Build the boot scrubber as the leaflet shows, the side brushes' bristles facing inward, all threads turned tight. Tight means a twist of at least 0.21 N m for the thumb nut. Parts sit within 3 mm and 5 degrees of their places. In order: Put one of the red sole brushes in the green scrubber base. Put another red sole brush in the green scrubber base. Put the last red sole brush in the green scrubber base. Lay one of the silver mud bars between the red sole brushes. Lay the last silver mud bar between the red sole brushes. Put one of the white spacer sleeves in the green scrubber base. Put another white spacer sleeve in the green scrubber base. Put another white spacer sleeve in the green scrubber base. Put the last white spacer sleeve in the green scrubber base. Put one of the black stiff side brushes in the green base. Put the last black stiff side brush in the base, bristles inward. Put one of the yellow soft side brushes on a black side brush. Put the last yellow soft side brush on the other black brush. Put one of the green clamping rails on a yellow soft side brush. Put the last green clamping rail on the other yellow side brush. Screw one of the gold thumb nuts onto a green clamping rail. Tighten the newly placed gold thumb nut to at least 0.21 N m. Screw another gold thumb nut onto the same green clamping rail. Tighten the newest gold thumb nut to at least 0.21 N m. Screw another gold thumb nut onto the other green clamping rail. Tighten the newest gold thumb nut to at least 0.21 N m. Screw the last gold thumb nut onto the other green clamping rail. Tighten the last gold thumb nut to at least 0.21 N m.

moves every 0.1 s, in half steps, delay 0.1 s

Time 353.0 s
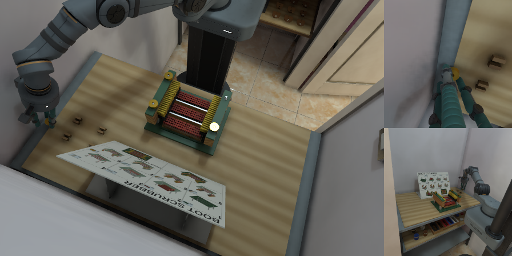C566 R383694339468594489576533556034e451606384

R565478518515468495500
R567482517513468494500
R566482519513466494500e526448514
R567480521513466494500
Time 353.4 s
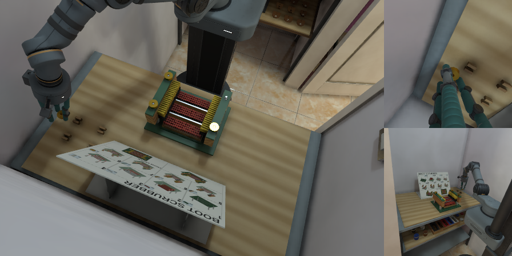C566 R397689343472596491561525575034e458594387

R567480521512466493500
R567480517512466493500
R567482517513466491500
R567482517513466491500
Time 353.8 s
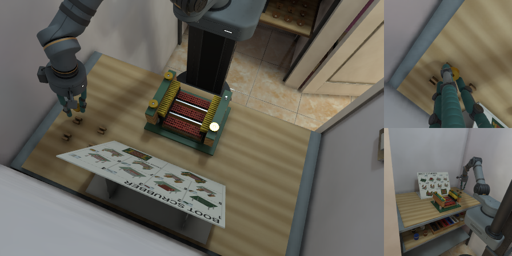C566 R411684347478597492539516591034e465584390

R565482518510466492500
R566480519510464492500
R566480519510464492500
R566482519507466493500
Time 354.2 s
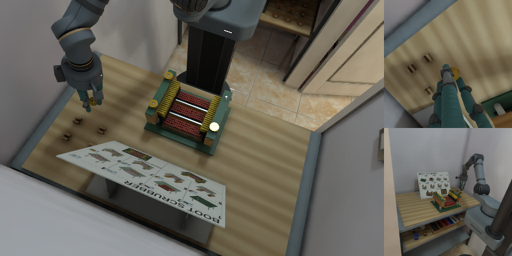C566 R426680351484599495514508599034e472577394

R565482518507466493500
R565480518508466491500
R565480518508466491500
R565482518507464493500
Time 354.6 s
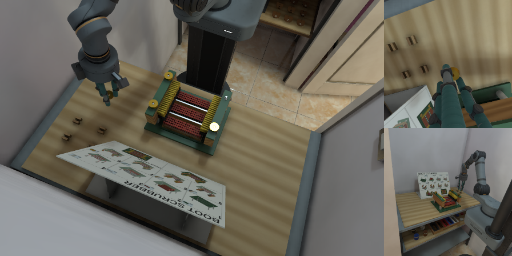C566 R442675356491600497484502599034e480572398

R565482518505464492500
R565480513505466492500
R563480512505466492500
R561482508504464490500
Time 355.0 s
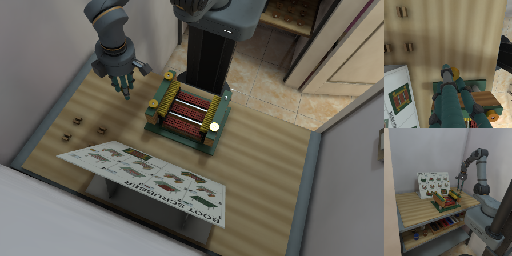C566 R455672359496600498461500592034e487568403

R562482507504464490500
R559480504504466490500
R558480502504466490500
R558482499502466489500
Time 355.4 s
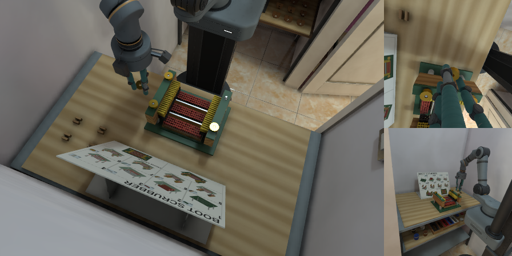C566 R469667360502600501438501578034e492566406

R557480496501466491500
R557480496501464491500
R556480493499464490500
R555482492499466490500
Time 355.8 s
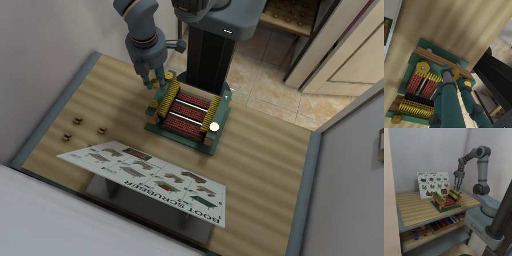C566 R483662359509600503417506555034e495565407

R555482492499466490500
R555482492499466490500
R555480492498466489500
R555480492498466489500
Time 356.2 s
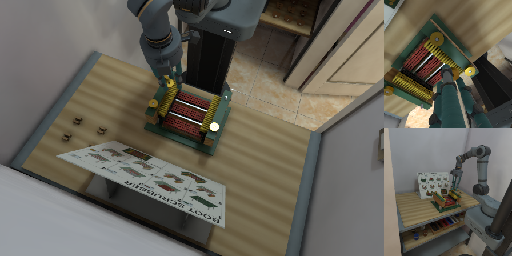C566 R494659358514599505407512535034e498565407

R555480492496466491500
R555482492496466491500
R555482492496466488500
R555482492496464488500
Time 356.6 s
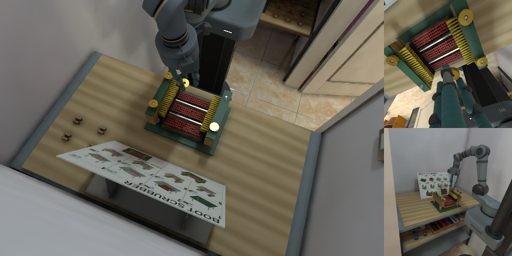C566 R508654356521598507402521505034e501565406

R555480492495466490500
R558480492493466488500
R558480492493466488500
R555482492493468488500
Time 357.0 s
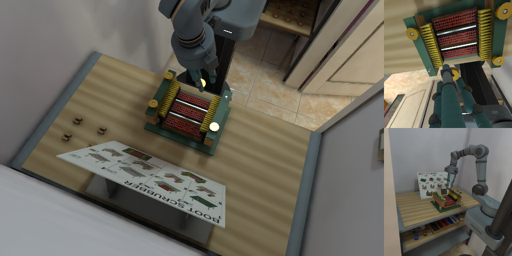C566 R520649355527596509407528478034e504565405

R555486492493468488500
R554502494493468488500
R549522493493470488500
R534550495494478491500
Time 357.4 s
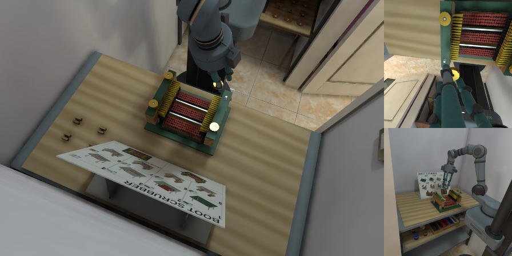C566 R532650353532594511417533454034e507566402

R518568497496488495500
R507558500497496498500
R502538501
R499516502
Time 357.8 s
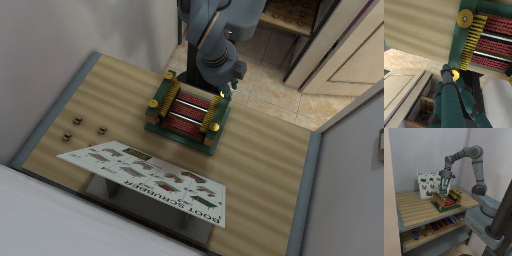C566 R535662353534594511421534449034e507567397

R497504501
hold
hold
R507498507502500501500
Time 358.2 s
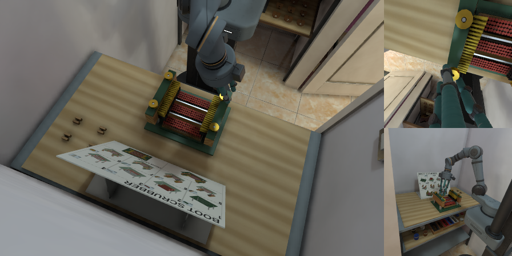C566 R535663353533594511421534449034e507567397

R515498514
R515500514
R510502511
R504504505
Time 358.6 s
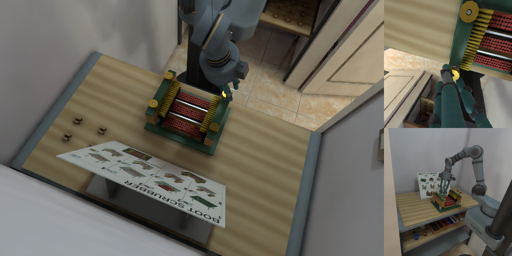C566 R537663355533594511421534449034e509566399

R502506501
R500512500
R500516500
R500514500
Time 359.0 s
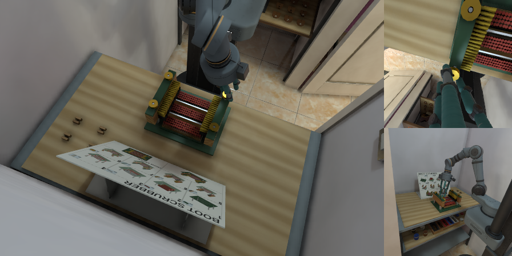C566 R537665356533594511421534449034e509567398

R500510500
R498506499
hold
hold
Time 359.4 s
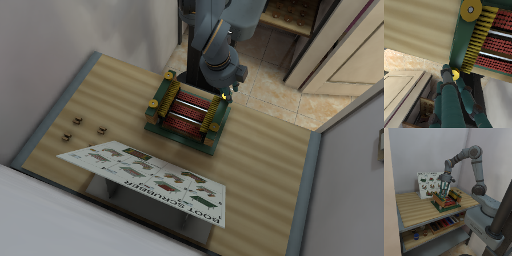C566 R537667356533594511421534449034e509567397

R500500500499500502511
hold
hold
hold
hold
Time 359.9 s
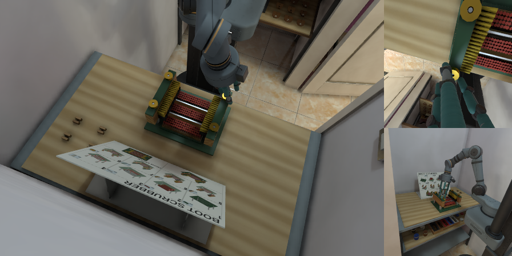C566 R537667356533594511421533449045e509567398

hold
R500500500499498502500
R498502499498496503500
R498504499495492508500
R498504499492486516500
